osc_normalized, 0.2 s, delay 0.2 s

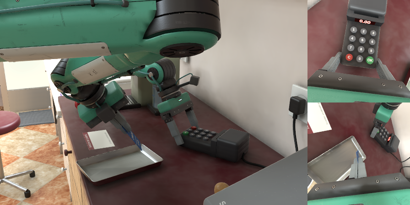R 468 -22 113, 59 19 -78, 80 -18 57, 0. L 684 63 23, 28 -42 -87, -83 -56 0, 90. Camera 266 -812 465, 31 89 -33, 94 -33 0

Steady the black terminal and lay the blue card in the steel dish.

[-0.016, -0.001, -0.026, -0.012, -0.008, 0.017, 1.00, 0.000, 0.000, 0.000, 0.000, 0.000, 0.000, -0.36]
